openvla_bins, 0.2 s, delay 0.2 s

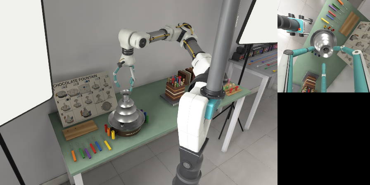R -69 -40 1146, -6 81 58, -54 -51 67, 77, tips 0 -45 199, 39 22 199, -39 23 200. Base. Camera 907, 1 -85 -52

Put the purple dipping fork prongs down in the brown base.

128 128 127 128 128 128 113 128 128 128 128 128 128 128 128 128 113 167 118
